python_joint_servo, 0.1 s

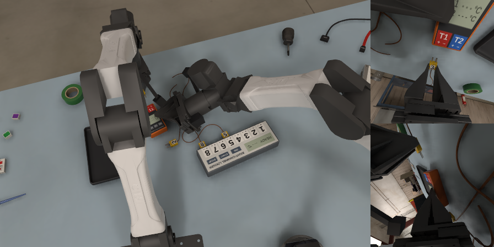R joints 50 57 72 -4 47 -111, 421 265 879, -14 90 -41, -1 -42 -91, 0. L joints -1 33 82 47 95 19, 506 306 879, 30 9 -95, -35 94 -2, 15. Camera -81 196 1670, 50 0 -87, -14 -99 -8
right.servo_j([0.872, 0.989, 1.257, -0.071, 0.813, -1.940])
right.gripper.move(0.000)
left.servo_j([-0.013, 0.583, 1.428, 0.827, 1.655, 0.337])
left.gripper.move(0.015)

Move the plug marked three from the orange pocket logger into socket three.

right.servo_j([0.871, 0.989, 1.257, -0.071, 0.813, -1.942])
left.servo_j([-0.011, 0.583, 1.435, 0.855, 1.652, 0.337])
left.gripper.move(0.005)
